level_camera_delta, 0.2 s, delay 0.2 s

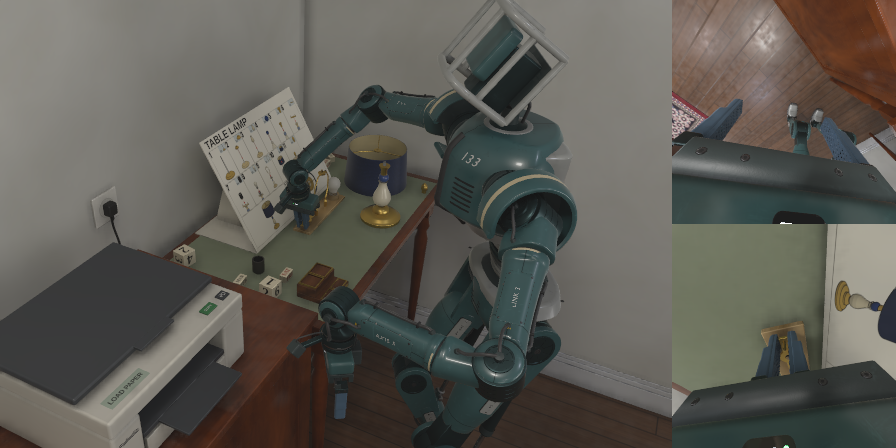R -59 1136 1788, 11 97 22, -90 0 43, 12. L 37 1005 974, 0 100 -1, -13 1 99, 110. Base. Camera 1885, 2 54 84, 100 -4 0

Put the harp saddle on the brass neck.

R500493500500500500488 L500500500 B500500500
